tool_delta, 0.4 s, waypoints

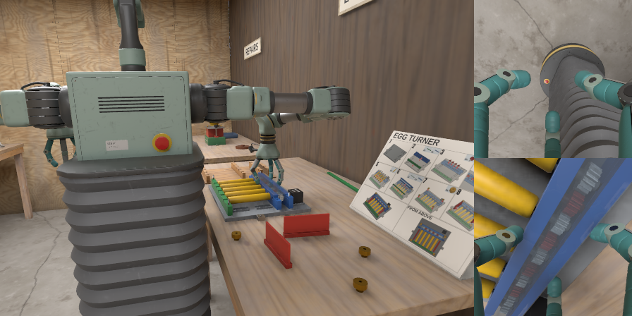R 116 330 1121, 1 100 -1, 97 0 23, 78, tips 0 -42 146, 42 26 147, -42 27 147. L -629 223 1038, 0 100 0, 45 0 89, 54, tips 0 35 147, 31 -18 147, -31 -18 147. Base. Camera 387, 0 21 98, 100 2 0

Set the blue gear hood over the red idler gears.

R500500501500500500507t500495500i504502500m496502500 L500500500t500500500i499500499m500500500 B500500500
